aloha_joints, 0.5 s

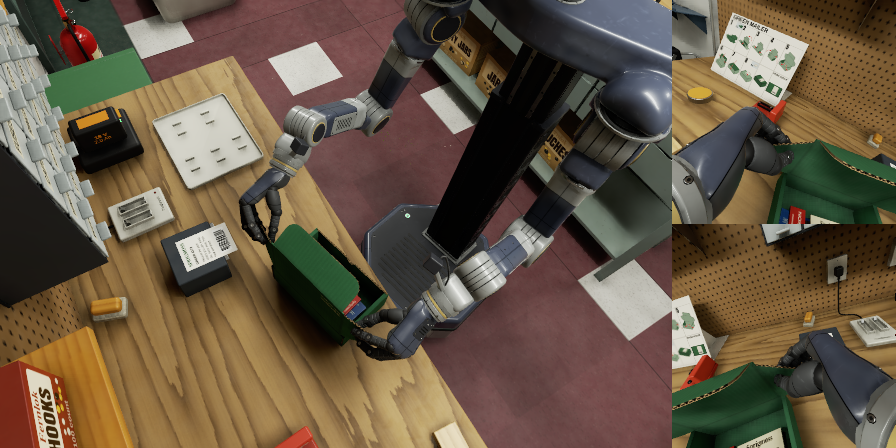R joints 23 25 -26 100 21 -60 56, 610 -134 1042, 41 68 -60, 86 -51 2, 0, tips 15 38 124, 21 51 125, 4 53 126, -13 56 122, -28 49 109. L joints 7 21 -8 102 15 -62 54, 603 130 1043, 44 -67 -60, -84 -54 -2, 0, tips 15 -37 124, 21 -50 125, 4 -53 126, -13 -56 122, -27 -49 109. Torso joints 641. Base. Camera 827 245 1899, -35 -32 -88, -73 68 5
[0.123, 0.370, -0.132, 1.779, 0.268, -1.077, 0.934, 0.00, 0.015, -0.037, 0.124, 0.021, -0.050, 0.125, 0.004, -0.053, 0.126, -0.013, -0.056, 0.122, -0.027, -0.049, 0.109, 0.405, 0.428, -0.453, 1.739, 0.370, -1.044, 0.983, 0.00, 0.015, 0.038, 0.124, 0.021, 0.051, 0.125, 0.004, 0.053, 0.126, -0.013, 0.056, 0.122, -0.028, 0.049, 0.109, 0.641, 0.000, 0.000, 0.000]

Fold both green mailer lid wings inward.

[-0.115, 0.233, -0.172, 1.884, -0.398, -1.047, 1.573, 0.01, 0.016, -0.046, 0.121, 0.021, -0.045, 0.123, 0.004, -0.051, 0.124, -0.013, -0.053, 0.121, -0.027, -0.049, 0.109, 0.190, 0.262, -0.463, 1.867, -0.294, -1.022, 1.556, 0.00, 0.016, 0.048, 0.121, 0.021, 0.048, 0.124, 0.005, 0.049, 0.124, -0.012, 0.053, 0.121, -0.028, 0.049, 0.109, 0.641, 0.000, 0.000, 0.000]
